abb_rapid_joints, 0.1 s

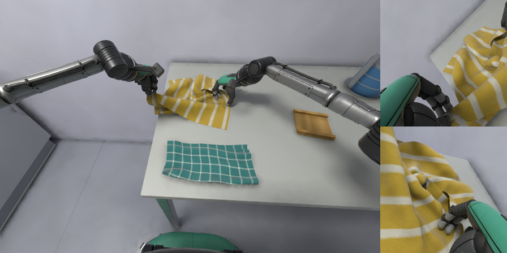R joints 73 29 -77 65 78 -46 -10, 641 -100 15, 0 0 -100, 75 67 0, 43, tips 15 18 125, 24 76 125, 6 75 125, -10 40 66, -22 39 60. L joints 76 52 -78 102 49 -60 47, 578 170 95, 5 0 -100, -98 17 -5, 0, tips 17 -42 122, 24 -56 125, 6 -54 124, -10 -43 56, -22 -42 51. Torso joints 263. Base. Head 3 46. Camera 124 5 489, 62 4 -79, 5 -100 -1
T_ROB_R: MoveAbsJ [72.9,29.4,-77.0,64.6,77.8,-46.0,-10.5], vmax, fine, tool0;
T_ROB_R: g_MoveTo 42.7;
T_ROB_R: Set_thumb [14.9,17.9,124.5];
T_ROB_R: Set_index [23.9,75.8,125.3];
T_ROB_R: Set_middle [6.4,75.3,125.3];
T_ROB_R: Set_ring [-9.7,39.9,65.7];
T_ROB_R: Set_little [-21.6,39.2,59.8];
T_ROB_L: MoveAbsJ [75.9,51.8,-78.0,102.4,48.5,-59.5,47.5], vmax, fine, tool0;
T_ROB_L: g_MoveTo 0.0;
T_ROB_L: Set_thumb [16.7,-42.0,122.3];
T_ROB_L: Set_index [23.6,-56.2,124.8];
T_ROB_L: Set_middle [6.0,-53.7,124.0];
T_ROB_L: Set_ring [-9.9,-42.6,55.8];
T_ROB_L: Set_little [-21.6,-41.8,50.8];
Set_torso [262.7];
Set_base [0.0,0.0,0.0];
Set_head [3.0,45.9];

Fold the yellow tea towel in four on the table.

T_ROB_R: MoveAbsJ [72.9,28.0,-76.6,62.0,79.1,-46.3,-13.0], vmax, fine, tool0;
T_ROB_R: g_MoveTo 42.3;
T_ROB_R: Set_thumb [14.4,19.1,124.5];
T_ROB_R: Set_index [23.9,76.1,125.4];
T_ROB_R: Set_middle [6.4,75.6,125.7];
T_ROB_R: Set_little [-21.5,39.4,59.1];
T_ROB_L: MoveAbsJ [75.9,51.6,-78.0,102.1,48.5,-59.5,47.4], vmax, fine, tool0;
T_ROB_L: Set_thumb [17.3,-53.9,117.2];
T_ROB_L: Set_index [22.2,-49.4,122.4];
T_ROB_L: Set_middle [5.7,-47.7,121.0];
T_ROB_L: Set_ring [-10.1,-42.7,55.6];
T_ROB_L: Set_little [-21.1,-41.3,51.2];
Set_base [0.0,0.1,0.0];
